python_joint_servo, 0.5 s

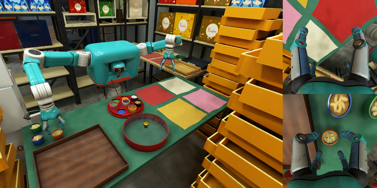R joints 93 92 -101 81 -71 76 47, 458 -568 80, 0 0 -100, -72 69 0, 69, tips 0 -42 123, 41 0 123, 0 41 123, -41 0 123. L joints 90 80 -57 119 -68 101 -27, 381 290 209, 0 0 -100, 0 -100 0, 126, tips 0 73 123, 73 0 123, 0 -73 123, -73 0 123. Torso joints 322. Base. Camera 1176 -560 648, -68 52 -52, 59 81 4
right.servo_j([1.619, 1.610, -1.758, 1.413, -1.234, 1.326, 0.819])
right.gripper.move(0.069)
right.move_thumb(0.000, -0.042, 0.123)
right.move_index(0.041, 0.000, 0.123)
right.move_middle(0.000, 0.041, 0.123)
right.move_ring(-0.041, 0.000, 0.123)
left.servo_j([1.579, 1.402, -0.998, 2.080, -1.184, 1.769, -0.472])
left.gripper.move(0.126)
left.move_thumb(0.000, 0.073, 0.123)
left.move_index(0.073, 0.000, 0.123)
left.move_middle(0.000, -0.073, 0.123)
left.move_ring(-0.073, 0.000, 0.123)
torso.move(0.322)
base.move(0.000, 0.000, 0.000)

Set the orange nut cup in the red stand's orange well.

right.servo_j([1.562, 1.593, -1.767, 1.417, -1.236, 1.256, 0.819])
right.gripper.move(0.073)
right.move_thumb(0.000, -0.043, 0.123)
right.move_index(0.044, 0.000, 0.123)
right.move_middle(0.000, 0.043, 0.123)
right.move_ring(-0.043, 0.000, 0.123)
